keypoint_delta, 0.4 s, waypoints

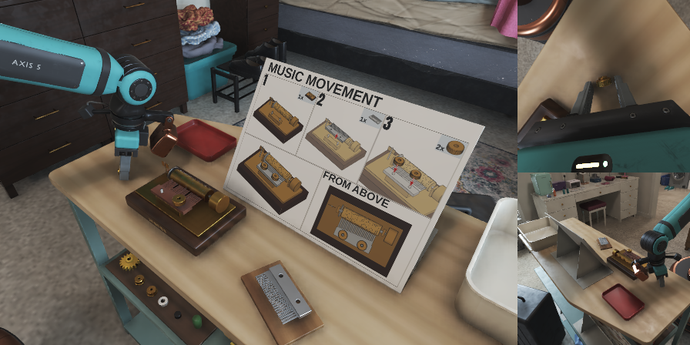R -312 524 669, -25 97 -7, -27 0 96, 39. Camera 1304, 1 62 78, 100 -1 0

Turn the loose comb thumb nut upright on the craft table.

R500501501489499537510500462
